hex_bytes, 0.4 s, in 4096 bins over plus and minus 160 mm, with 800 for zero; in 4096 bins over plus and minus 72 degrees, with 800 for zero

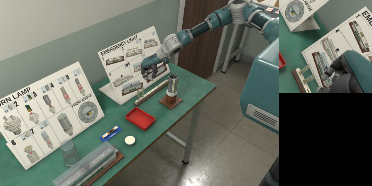R 45 722 949, -1 100 -1, -98 0 21, 5, tips 15 32 125, 16 61 126, 6 44 74, -10 40 66, -22 39 59. Base. Camera 874, 0 66 76, 100 0 0

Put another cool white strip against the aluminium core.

85C9349C180C7FBB30F2B800800800800800800800800800800800800800800800800800800
